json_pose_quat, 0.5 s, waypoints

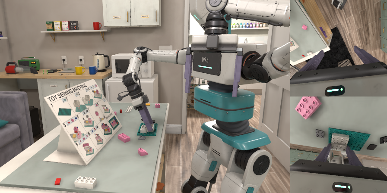R 351 -160 868, -34 18 -92, -47 -88 0, 63. L 353 313 1145, 15 13 -98, -68 73 0, 128. Base. Camera 795 886 1303, -36 -90 -24, -93 37 -2
{"right": {"position": [0.351, -0.160, 0.868], "rotation": [0.045, -0.952, 0.238, 0.190], "gripper": 0.063}, "left": {"position": [0.353, 0.313, 1.145], "rotation": [0.094, -0.363, 0.926, 0.035], "gripper": 0.128}, "base": [0.000, 0.000, 0.000]}

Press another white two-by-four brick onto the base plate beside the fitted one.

{"right": {"position": [0.352, -0.160, 0.860], "rotation": [0.046, -0.952, 0.238, 0.189], "gripper": 0.053}}
